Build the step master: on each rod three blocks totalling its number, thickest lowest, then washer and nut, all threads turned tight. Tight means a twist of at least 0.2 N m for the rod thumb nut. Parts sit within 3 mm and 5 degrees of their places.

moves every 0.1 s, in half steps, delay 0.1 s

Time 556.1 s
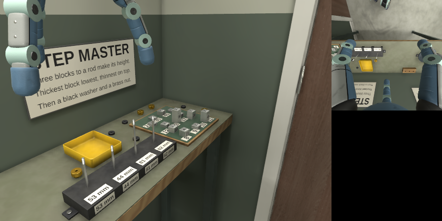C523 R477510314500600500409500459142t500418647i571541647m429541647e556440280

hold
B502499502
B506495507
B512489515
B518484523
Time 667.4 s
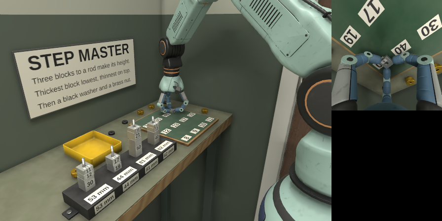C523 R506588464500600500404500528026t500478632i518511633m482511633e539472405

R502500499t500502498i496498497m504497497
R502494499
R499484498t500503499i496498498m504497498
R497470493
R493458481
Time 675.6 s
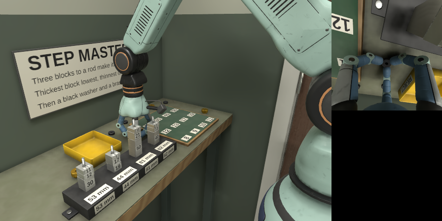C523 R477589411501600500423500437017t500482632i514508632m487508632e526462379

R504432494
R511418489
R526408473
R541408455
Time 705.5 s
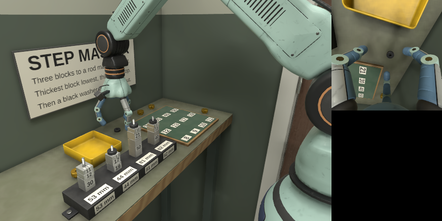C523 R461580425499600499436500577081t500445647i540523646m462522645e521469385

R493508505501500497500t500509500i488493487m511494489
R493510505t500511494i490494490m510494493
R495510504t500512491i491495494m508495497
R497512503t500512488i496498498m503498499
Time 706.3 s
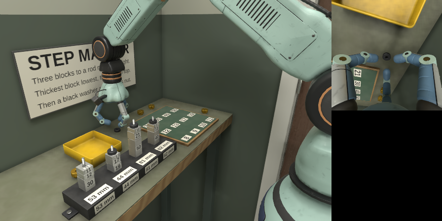C523 R459584426501600500436501577035t500472633i522512633m479512632e519473386

R500504500t500495502i497498498m504498498
R500504500t500502499i499500500m501500500
Rt500504498
R500502500i501501501m498501501
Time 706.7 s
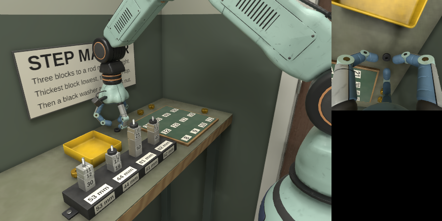C523 R459585426501600500436501577032t500473634i520511632m481511632e518473386

R500502500
hold
hold
hold
R500512500
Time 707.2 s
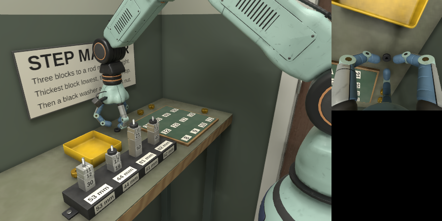C523 R459585426501600500436501577032t500476633i520512633m479512632e518473386

R500522500
R500524500
R500520500t500505500i496497500m504498500
R500514500
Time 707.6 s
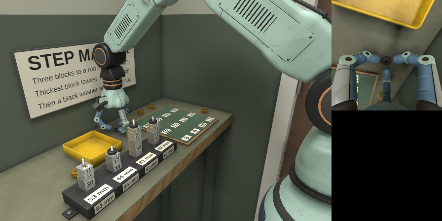C523 R459589426501600500436501577032t500476633i520512633m479512632e517475387

R500508500t500504500i496497500m504498500
Rt500503500i495497500m504497500
Rt500503500m504497500
Rt500503500i496498500m504498500
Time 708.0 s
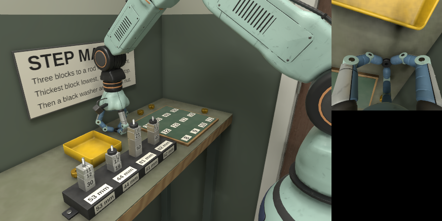C523 R459590426501600500436500577020t500482633i515508633m484509632e516476387

Rt500499499i499500499m501500499
Rt500501498i496498497m503498497
R500496500t500502498m504498497
R499484498t500503499i496498498
R499468492i496498498
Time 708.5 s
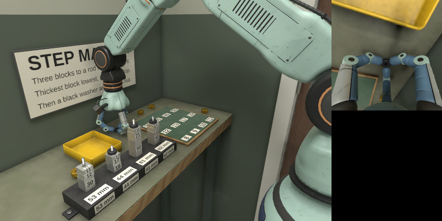C523 R459590426501600500436501577018t500482632i514508632m485508632e517476387

R501460480
R501458457
R499458434
R498460411
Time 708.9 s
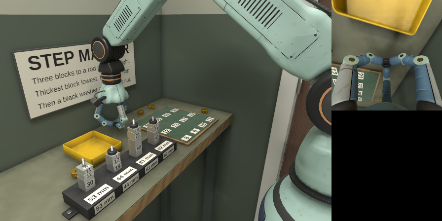C523 R459582421500600500436500577017t500482632i513508632m485508632e519470383

R498460394
R499460385
R499462385
R499462383
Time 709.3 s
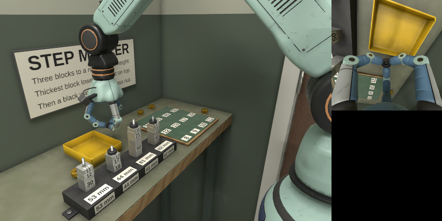C523 R459574400500600501436500577017t500482632i513508632m485508632e524460372

R499460383
R498460381
R499462383
R499466389
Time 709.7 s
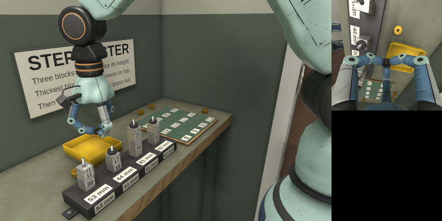C523 R459565374500600501436500577017t500482632i513508632m485508632e529453360

R499472400
R498488422
R498506449
R498514473
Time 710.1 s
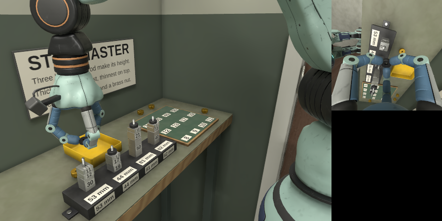C523 R459559353500600501436500577017t500482632i513508632m485508632e532450353

R498512490
R500506500498500501500
hold
Ri497497498
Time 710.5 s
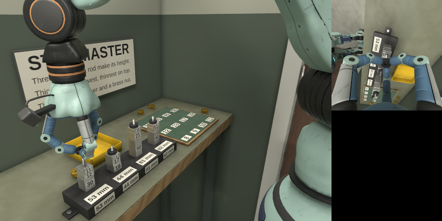C523 R459562349500600500436500577017t500482632i513508632m485508632e531451352

hold
hold
R499504498496500500500
R499510498494500500500
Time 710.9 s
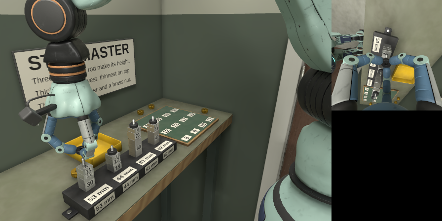C523 R459562349500600500436500577017t500482632i514507632m485508632e531451352

R498512501
R500512500
R500512500
R500512500
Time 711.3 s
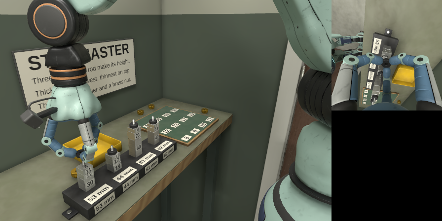C523 R459564349500600497436502577017t500482632i514507632m486508632e530452352

R500516500
R500520500
R500518500
R500516500m502498499
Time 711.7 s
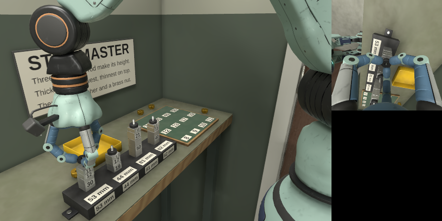C523 R459568349500600497436502577017t500482632i514507632m485508632e528453352

R500510500t500501500i499499500m501499500
R500506500t500499500i501501500m499501500
Rt500497500i503502500m497502500
Rt500495500i504502500m496503500
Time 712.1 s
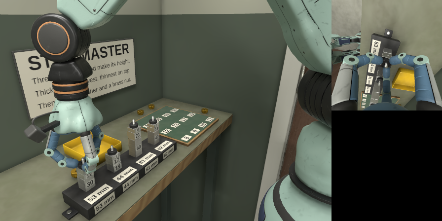C523 R459570349500600497436502577019t500482633i514507632m485508632e527454352

Rt500494500i506504500m495503500
Rt500496500
hold
R500498500
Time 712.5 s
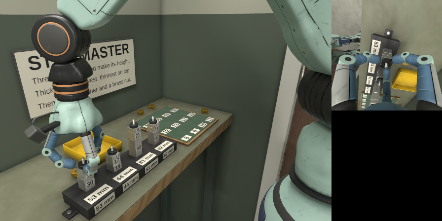C523 R459570349500600497436502577031t500476633i520511632m480511632e527454352

R500486500
R500474500
R500470500
R502474499
